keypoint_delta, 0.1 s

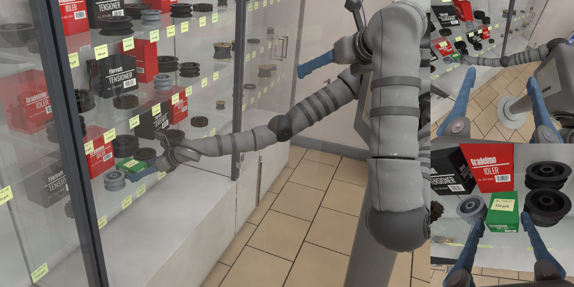R -286 753 1220, -81 51 27, 31 0 95, 90. L 272 252 867, -17 54 83, 98 1 19, 124. Camera 1583, 0 46 89, 100 -1 0

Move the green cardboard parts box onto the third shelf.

R490504505501500500500500500 L500500500500500500500500500
